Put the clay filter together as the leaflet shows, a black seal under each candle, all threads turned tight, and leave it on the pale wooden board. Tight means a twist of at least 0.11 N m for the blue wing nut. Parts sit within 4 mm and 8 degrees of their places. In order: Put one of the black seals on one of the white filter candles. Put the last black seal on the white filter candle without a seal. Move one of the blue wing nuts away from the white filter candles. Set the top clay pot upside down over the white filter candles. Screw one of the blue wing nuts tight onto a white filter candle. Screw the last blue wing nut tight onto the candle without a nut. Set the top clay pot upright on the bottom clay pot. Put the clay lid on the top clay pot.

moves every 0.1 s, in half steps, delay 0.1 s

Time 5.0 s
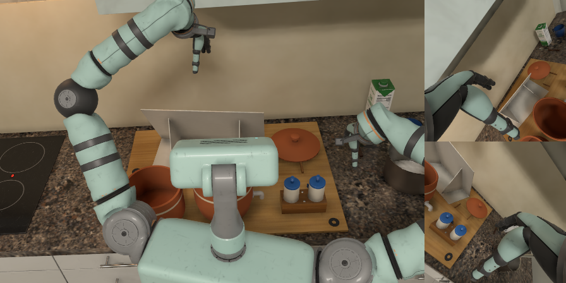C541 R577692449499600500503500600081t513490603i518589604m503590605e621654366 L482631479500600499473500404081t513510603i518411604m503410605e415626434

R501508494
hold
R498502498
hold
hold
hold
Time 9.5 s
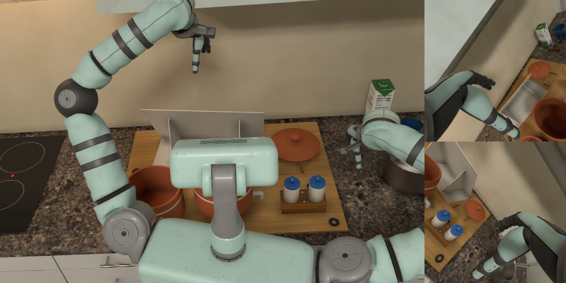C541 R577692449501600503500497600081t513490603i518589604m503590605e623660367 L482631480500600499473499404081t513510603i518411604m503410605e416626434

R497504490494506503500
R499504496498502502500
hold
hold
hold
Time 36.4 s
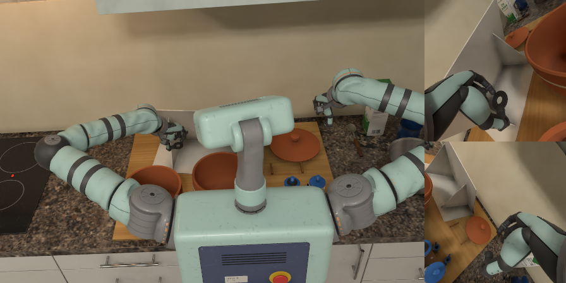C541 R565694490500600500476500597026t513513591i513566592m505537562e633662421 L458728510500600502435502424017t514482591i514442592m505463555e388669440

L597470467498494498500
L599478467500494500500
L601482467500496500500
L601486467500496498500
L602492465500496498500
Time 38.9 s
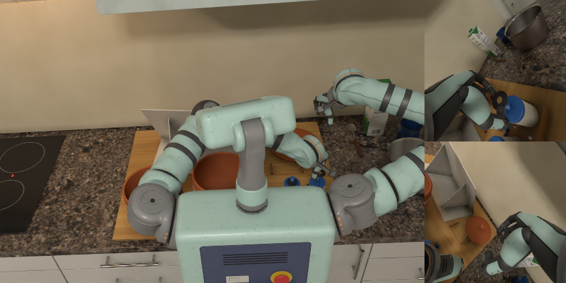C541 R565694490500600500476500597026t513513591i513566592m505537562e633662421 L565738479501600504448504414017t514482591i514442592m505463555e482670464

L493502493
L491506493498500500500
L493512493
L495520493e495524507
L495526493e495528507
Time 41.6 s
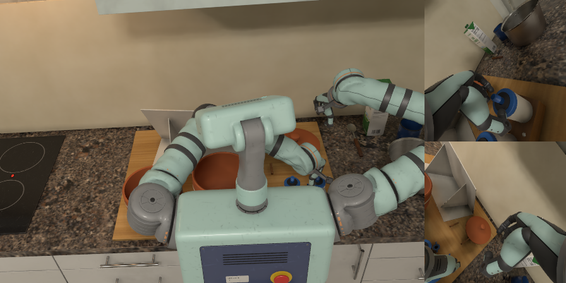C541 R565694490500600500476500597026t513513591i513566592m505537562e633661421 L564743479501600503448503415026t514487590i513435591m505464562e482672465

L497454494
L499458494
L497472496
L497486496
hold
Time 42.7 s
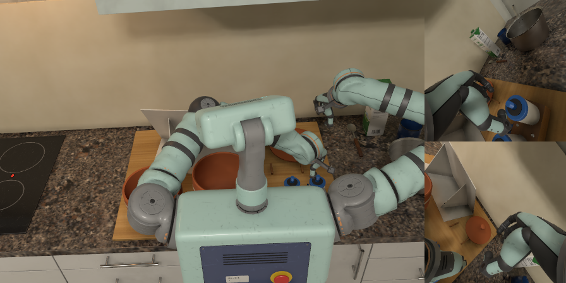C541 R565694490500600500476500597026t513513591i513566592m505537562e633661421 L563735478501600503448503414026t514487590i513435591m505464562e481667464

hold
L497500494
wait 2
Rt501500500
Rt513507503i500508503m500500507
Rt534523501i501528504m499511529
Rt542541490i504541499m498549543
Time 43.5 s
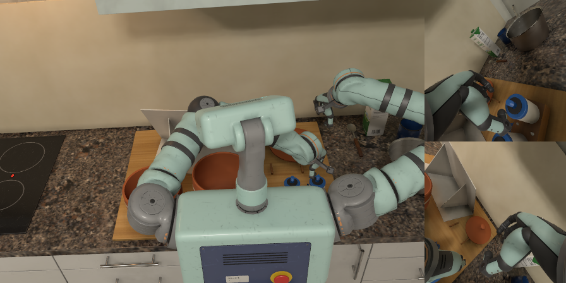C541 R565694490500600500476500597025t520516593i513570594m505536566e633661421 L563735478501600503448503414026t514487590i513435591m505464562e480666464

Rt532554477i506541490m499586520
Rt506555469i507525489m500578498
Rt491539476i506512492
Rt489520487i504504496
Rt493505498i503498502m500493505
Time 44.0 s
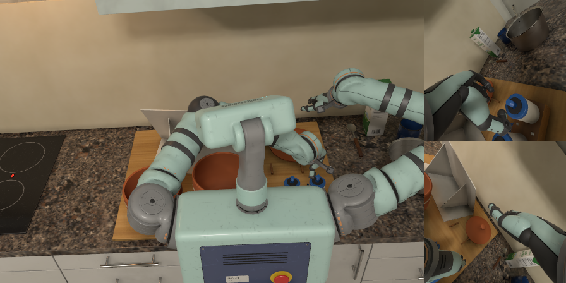C541 R565694490500600500476500597023t552584563i521617585m504624591e633661421 L563735478501600503448503414026t514487590i513435591m505464562e480666464

Rt495494508i503492507m500455516
Rt489487514i502482514m500418495
Rt482483514i501479514m501422461
Rt483485511m504454449
Rt487493503
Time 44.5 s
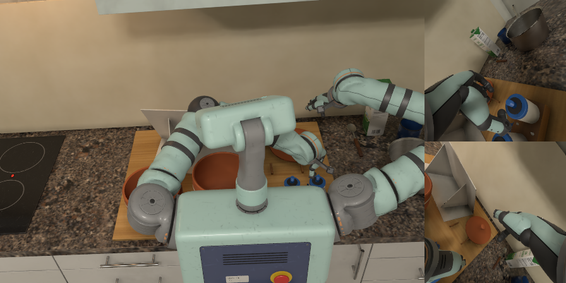C541 R565694490500600500476500597000t534570578i524596600m506534568e633661421 L563735478501600503448503414026t514487590i513435591m505464562e480666464

Rt494497500i500496501m499498489
Rt498498500m499501495
L495500495
R496504497500496500500m500501498 L484494498
R494510499500490500500 L469486502498498500500
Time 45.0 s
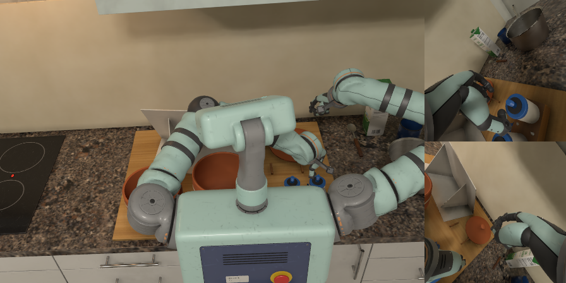C541 R565695490500600500474500597000t528566580i524592602m504534554e633662421 L562734479501600503448503414026t514487590i513435591m505464562e479666465

R492518501498482500500 L444476509498496502500
R491528505498476500500 L423466516500494502500
R491534507498474500500 L413462517500494500500
R493536507498472498500 L407460516498494500500
R493538507500470498500 L405460513498494502500
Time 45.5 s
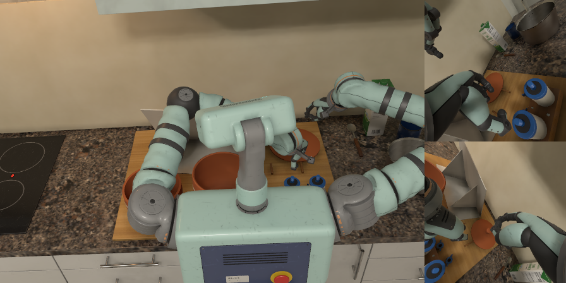C541 R564702492501600498456502590000t528565580i524592602m505534554e634666423 L544726483502600502452503412026t514487590i513435591m505464562e459657468

R493538507500470500500 L406460511498494502500
R493540507498472500500 L408458512500494502500
R493542507498472500500 L408460510500494502500
R493544507498470498500 L406460509498492502500
R493546507498470498500 L404460509498492502500
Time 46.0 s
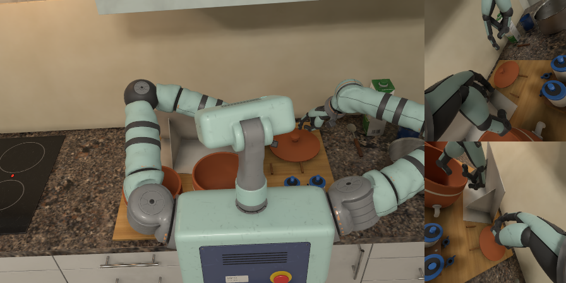C541 R563714496503600497433504574000t528565580i524592602m505534554e634672428 L519715488501600501457502410026t514487590i513435591m505464562e433650464

R491550507498470498500 L404460507498494502500
R491552507500470498500 L404462507498492502500
R493556505500470498500 L404462505500492502500
R496560503498468498500 L404462505500492502500
R496564503498468498500 L405464503498492502500
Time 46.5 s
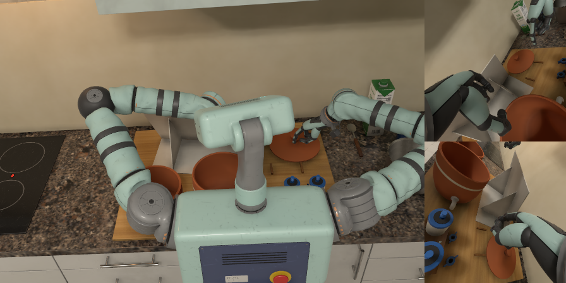C541 R561728498506600497414507550000t528565580i524592602m505534554e632682434 L492704491501600501463501407026t514487590i513435591m505464562e407648450

R496570503500468498500 L403466501498492502500
R496576501500466498500 L401468501500492502500
R496578497500466498500 L401470499500492502500
R497578496500468498500 L402474495500492502500
R497576496500472498500 L406480491500492502500
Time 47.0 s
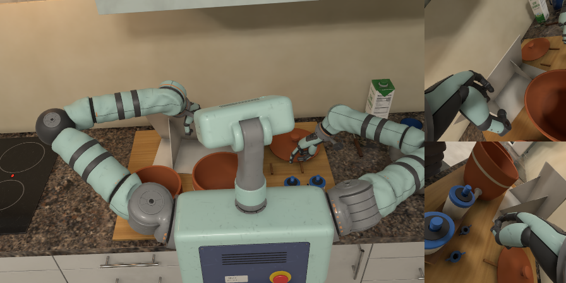C541 R560749500508600498402509520000t528565580i524592602m505534554e628696440 L465696493500600500470500405026t514487590i513435591m505464562e388652430

R499564494502478498500 L423484490500494502500
R499548492502482498500 L441488488500496500500
R501532494500488498500 L463494489500496500500
R501518496 L481496491
L493498495
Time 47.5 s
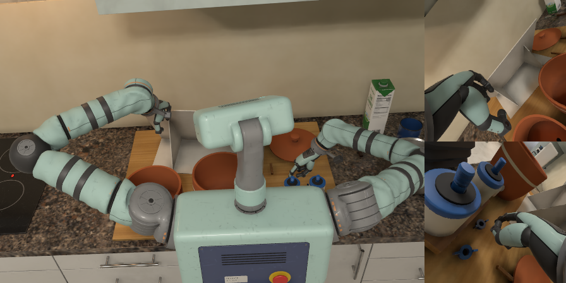C541 R560763499510599499401510502000t528565580i524592602m505534554e626703442 L448693491500600500475500403026t514487590i513435591m505464562e382656418

R501502496502500500500
hold
hold
R504506488
R505512480
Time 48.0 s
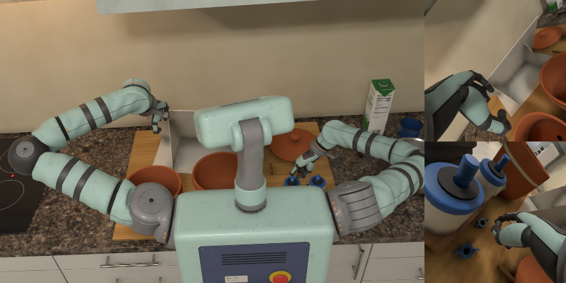C541 R560763499510600500400510502000t528565580i524592602m505534554e626704441 L448693491500600500475500403026t514487590i513435591m505464562e382656418

R505520475500500498500
R505526475
R504526484
R503522494
R502516502
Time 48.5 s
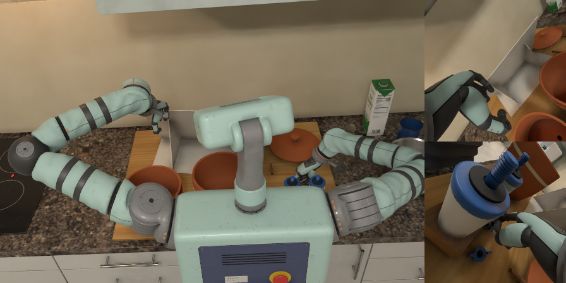C541 R561769495510599500401510502000t528565580i524592602m505534554e627706439 L448693491500600500475500403026t514487590i513435591m505464562e382656418

R501508508
R499504520i500499501
R502504533e459514547
R503504541i498499501
R502502549
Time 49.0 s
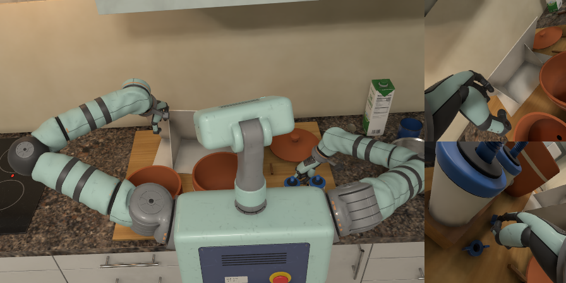C541 R561770501510599499401510502000t528565580i525592602m505534554e624707444 L448693491500600500475500403026t514487590i513435591m505464562e382656418

R501500551
R502500547
R502498547i501500500
R500496544
R500488528
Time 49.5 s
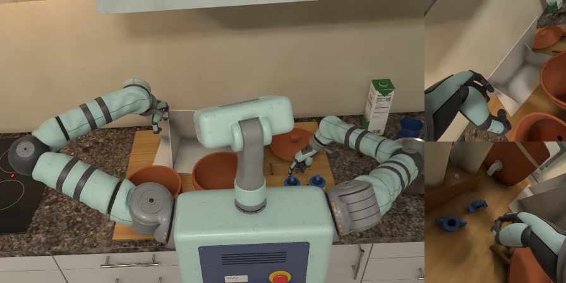C541 R561770516510599499401510502000t528565580i524592602m505534554e615709452 L448693491500600500475500403026t514487590i513435591m505464562e382656418

R498480512502500500500
R496474512
R494472515
R490478513502498500500
R491486509502496500500
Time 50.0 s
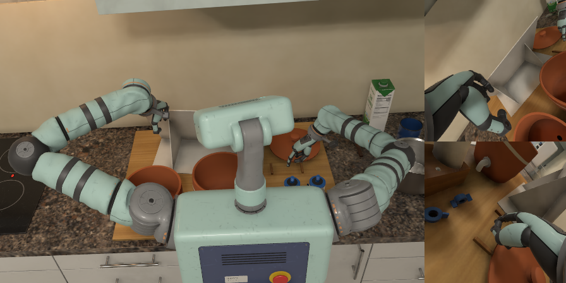C541 R561764523510599500401510502000t528565580i524592602m505534554e612706455 L448693491500600500475500403026t514487590i513435591m505464562e382656418

R492492503
hold
hold
hold
hold
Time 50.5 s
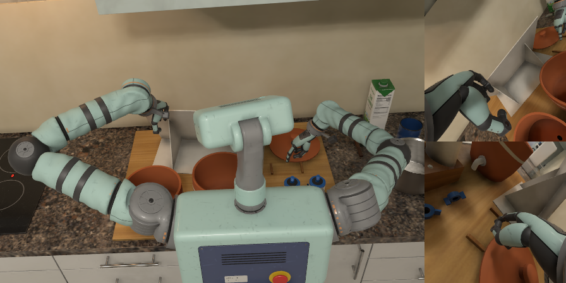C541 R561764524510599500401510502000t528565580i524592602m505534554e611706456 L448693491500600500475500403026t514487590i513435591m505464562e382656418

hold
R487496488
R487496490
hold
hold
hold
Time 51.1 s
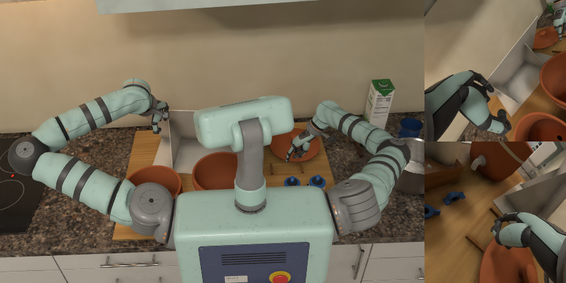C541 R561764525510599500401510502000t528565580i524592602m505534554e611706456 L448693491500600500475500403026t514487590i513435591m505464562e382656418

R495496477
R501496464500498500500
R506494444500500500500
R506492422
R506496412502498502500
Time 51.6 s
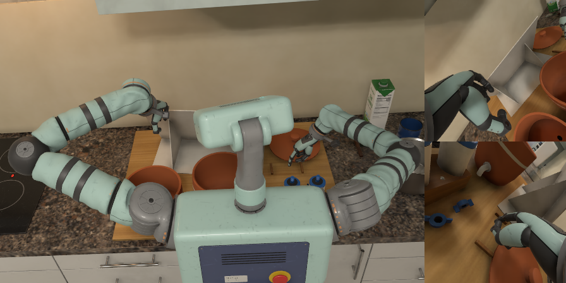C541 R562762511511599500401511502000t528565580i524592602m505534554e619705449 L448693491500600500475500403026t514487590i513435591m505464562e382656418

R507500418e519498480
R507502445e503500496
R502504470
hold
hold
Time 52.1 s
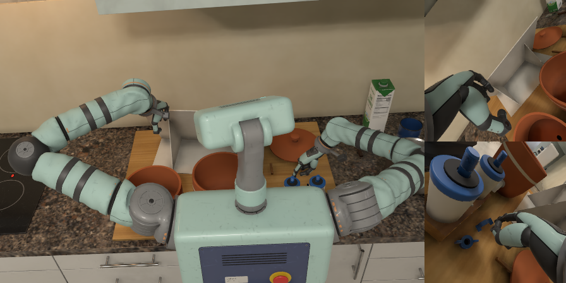C541 R563763502510600500400510502000t528565580i524592602m505534554e626702442 L448693491500600500475500403026t514487590i513435591m505464562e382656418

R501500496
hold
hold
hold
R503502496
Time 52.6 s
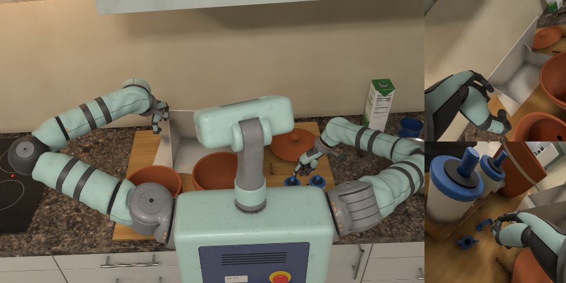C541 R563763501510600500400510502000t528565580i524592602m505534554e626702442 L448693491500600500475500403026t514487590i513435591m505464562e382656418

R503502496
hold
hold
hold
R508506499
R514514502
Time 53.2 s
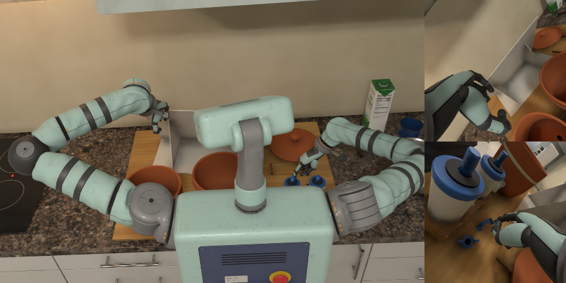C541 R564763502510600500400510502000t528565580i524592602m505534554e626702441 L448693491500600500475500403026t514487590i513435591m505464562e382656418

R510524499
R503530496
R499522492
R498510488
R496502485
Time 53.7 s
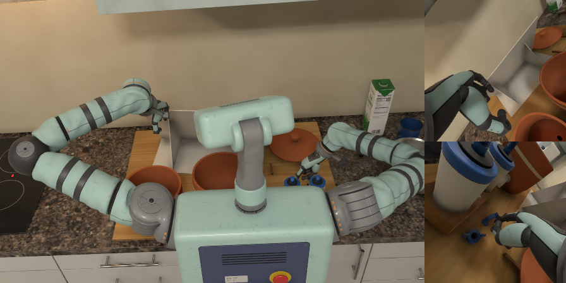C541 R565768501510600500400510502000t528565580i524592602m505534554e626705441 L448693491500600500475500403026t514487590i513435591m505464562e382656418

R496500485
R496498483
R496496485
R496498485
R498500486
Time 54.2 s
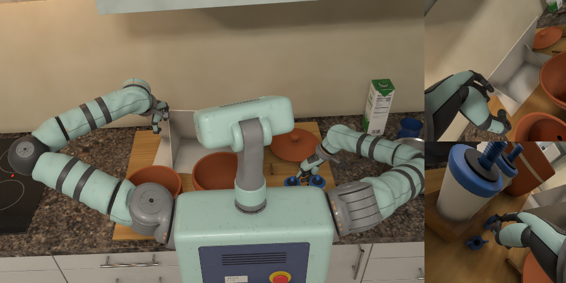C541 R563768498510600500400510502000t528565580i524592602m505534554e627705440 L448693491500600500475500403026t514487590i513435591m505464562e382656418

R498500486
R496496485
R495486489
R496478497
R497480508
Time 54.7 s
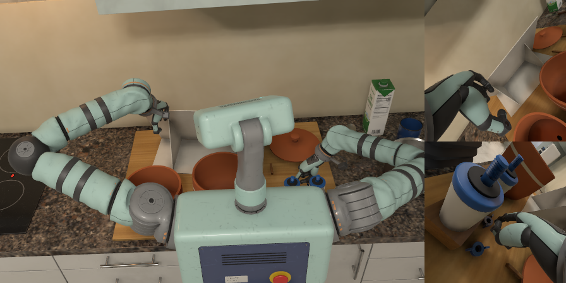C541 R562764497510600500400510502000t528565580i524592602m505534554e628703439 L448693491500600500475500403026t514487590i513435591m505464562e382656418

R496488514
R497494508
hold
hold
hold
R505504493494496499500
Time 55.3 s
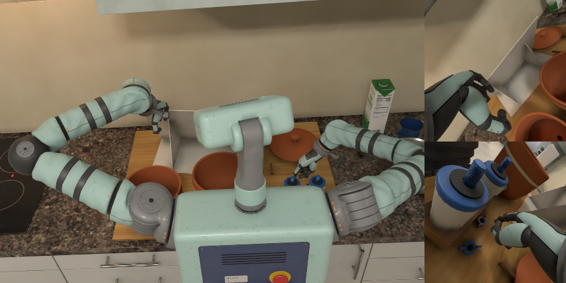C541 R562763499510600500400510502000t528565580i524592602m505534554e627702440 L448693491500600500475500403026t514487590i513435591m505464562e382656418

R507508491486490498500
R510512487480482497500
R514516484476478497500
R515518482476476497500
R512518483478478497500
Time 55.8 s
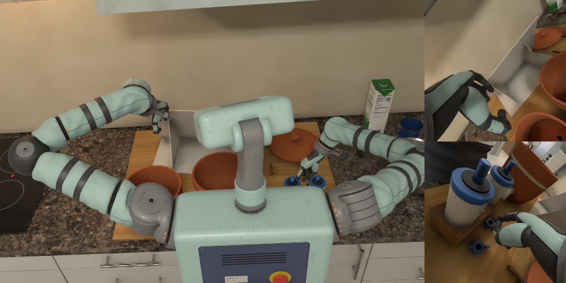C541 R565766495513598483402510483000t528565580i524592602m505534554e623704446 L448693491500600500475500403026t514487590i513435591m505464562e382656418

R508522489486488496500
R501526492
R499524496
R498520500500500500500
R497512504
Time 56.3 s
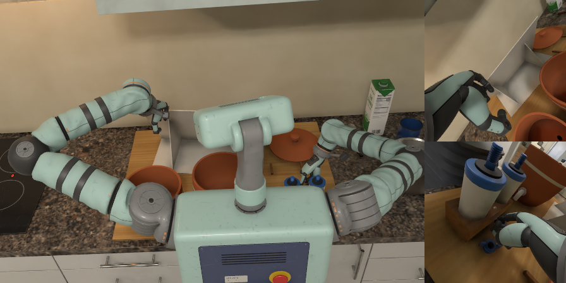C541 R566772494516596478403510476000t528565580i524592602m505534554e619707448 L448693491500600500475500403026t514487590i513435591m505464562e382656418

R497504510
R498502514
R498502514
R496500514
R494500513
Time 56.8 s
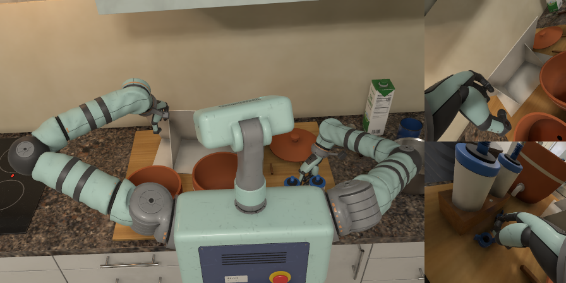C541 R565772499516596477403510476000t528565580i524592602m505534554e616708451 L448693491500600500475500403026t514487590i513435591m505464562e382656418

R490500511
R487500508
R483500506
R483498504
R490486503
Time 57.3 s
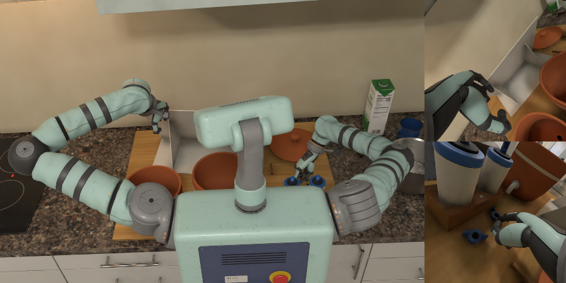C541 R561772503516596477403510477000t528565580i524592602m505534554e612709455 L448693491500600500475500403026t514487590i513435591m505464562e382656418

R498472500
R501468496
R499472492
R497484492
hold
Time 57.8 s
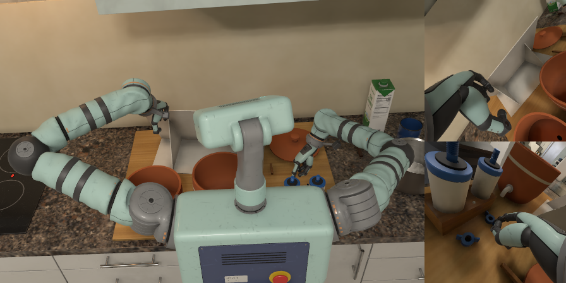C541 R561765504516596478403511477000t528565580i524592602m505534554e613705455 L448693491500600500475500403026t514487590i513435591m505464562e382656418

hold
hold
hold
hold
R498500488506504501500
R497500479512510502500
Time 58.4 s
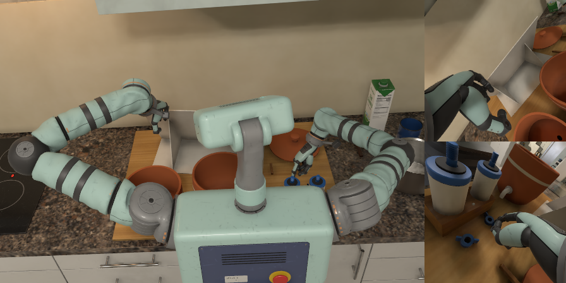C541 R561765503515597479403511478000t528565580i524592602m505534554e614705454 L448693491500600500475500403026t514487590i513435591m505464562e382656418

R496502473520516503500
R496500469524522503500
R495500465526524503500e521502477
R494504467526522503500
R497516479516514504500
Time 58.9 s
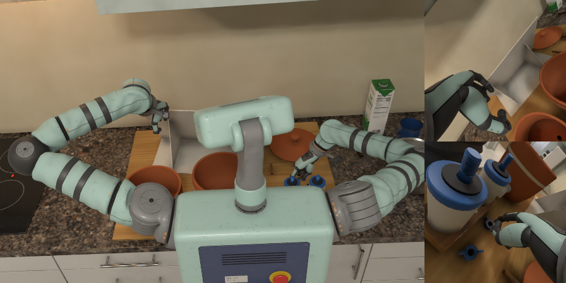C541 R559766496511599498401511500000t528565580i524592602m505534554e626703442 L448693491500600500475500403026t514487590i513435591m505464562e382656418

R499526492
R501526496500500500500
R499518496
R499510496
R501504496
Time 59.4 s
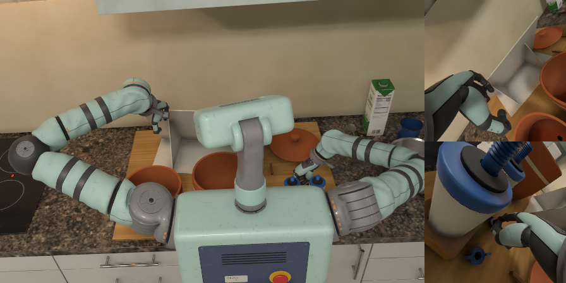C541 R559771496509600500400509502000t528565580i525592602m505534554e626706441 L448693491500600500475500403026t514487590i513435591m505464562e382656418

R502500500
R503500508
R501500520
R500500530
R503502539
